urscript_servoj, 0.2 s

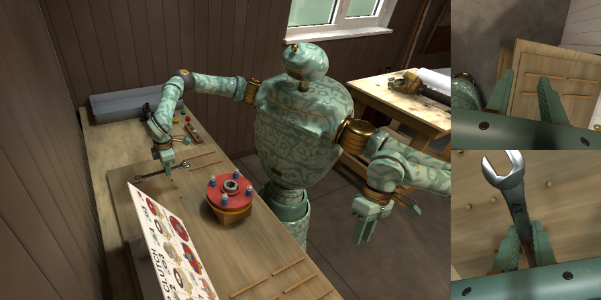R joints 117 39 -111 83 135 -98 92, 567 -248 137, -3 0 -100, 36 93 -1, 18. L joints 97 89 -66 132 126 -121 -27, 400 413 220, 31 15 -94, 91 -35 24, 32. Torso joints 266. Base. Camera 988 414 832, -60 -52 -61, -69 72 5
servoj([2.0389, 0.6739, -1.9457, 1.4547, 2.3590, -1.7149, 1.6088]) # right
rq_move(214) # right
servoj([1.6885, 1.5562, -1.1445, 2.2965, 2.2075, -2.1157, -0.4759]) # left
rq_move(181) # left
set_torso([0.266])
set_base([0.000, 0.000, 0.0000])

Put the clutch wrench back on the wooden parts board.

servoj([1.9087, 0.7011, -1.8249, 1.3318, 2.2719, -1.7582, 1.0552]) # right
rq_move(239) # right
set_base([0.000, 0.000, 0.0001])
